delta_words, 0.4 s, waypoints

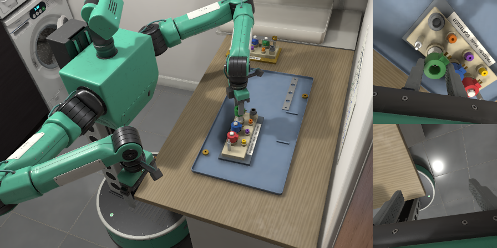R -237 915 624, 0 100 0, -50 0 -87, 110. L 90 1044 1062, 0 100 -1, 25 -1 -97, 35. Base. Camera 1161, -8 72 69, 99 12 0

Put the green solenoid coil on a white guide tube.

R right 0 tipaway 0 L down 29 near 1 close 34 B500500500
